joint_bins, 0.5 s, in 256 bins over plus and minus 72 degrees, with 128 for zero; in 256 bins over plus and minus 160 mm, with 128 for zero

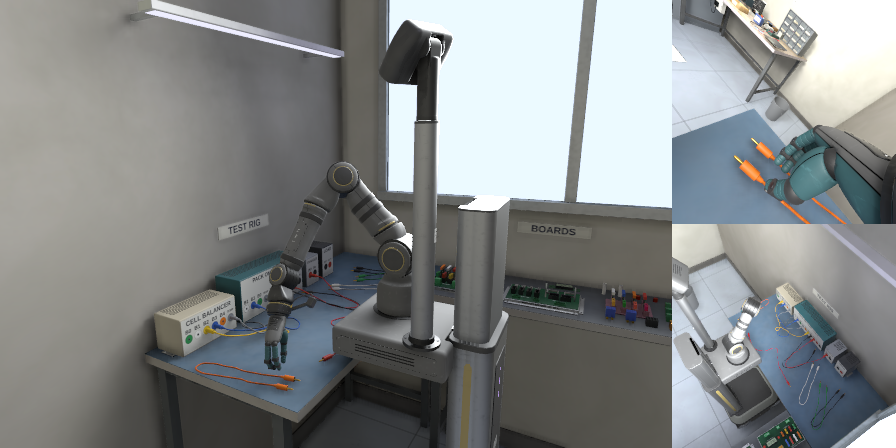R joints 0 35 41 126 -140 -20 79, 262 295 47, -10 -4 -99, -17 99 -3, 19, tips 13 24 105, 18 55 105, 4 55 105. Torso joints 578. Base. Camera -374 1068 625, 50 -84 -22, -86 -51 -2

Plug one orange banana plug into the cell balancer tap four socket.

129 141 128 129 130 139 118 59 128 128 128 128 128 128 128 128 128 128 128 128 128
